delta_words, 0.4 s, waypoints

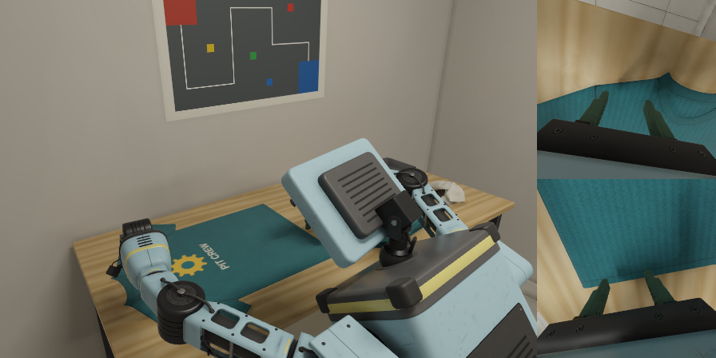R 159 722 1236, 0 100 0, -57 0 82, 61. L -352 727 885, 0 100 0, -57 0 82, 61. Base. Camera 779, -1 39 92, 100 2 0

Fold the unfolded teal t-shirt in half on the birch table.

R right 1 down 35 away 4 L down 35 away 5 ccw 1
